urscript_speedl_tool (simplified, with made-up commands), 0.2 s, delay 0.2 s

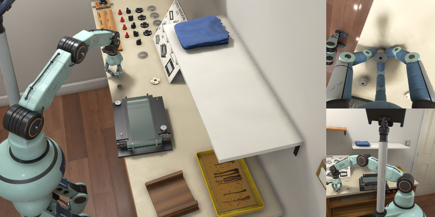R -306 1475 1651, 0 100 0, 98 0 22, 22, tips 0 -19 146, 17 10 146, -17 10 146. Base. Camera 1491, -2 73 68, 100 3 0

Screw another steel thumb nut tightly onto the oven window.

speedl(in_tool([0.001, 0.000, -0.109, 0.00, 0.00, 0.00]), a=5)
rq_move(242)
set_thumb([0.000, 0.000, 0.000])
set_index([0.000, 0.000, 0.000])
set_middle([0.000, 0.000, 0.000])
set_base([0.000, 0.000, 0.00])
